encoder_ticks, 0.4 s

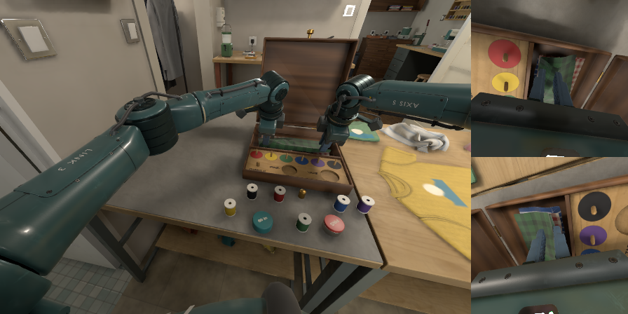R joints 107 23 -115 66 -82 65 132, 650 -164 59, 34 1 -94, -94 1 -34, 16. L joints 92 3 -88 50 75 -80 -43, 652 23 57, 35 1 -94, 94 -1 35, 16. Torso joints 248. Base. Head 12 38. Camera 114 18 388, 77 16 -61, 21 -98 0
3260,2310,743,2801,1118,2783,3554,16,3096,2085,1052,2620,2896,1141,1562,16,248,0,0,2048,2184,2479

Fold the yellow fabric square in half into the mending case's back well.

3304,2316,737,2821,1146,2811,3555,22,3131,2096,1057,2646,2922,1107,1571,22,249,0,0,2048,2184,2479
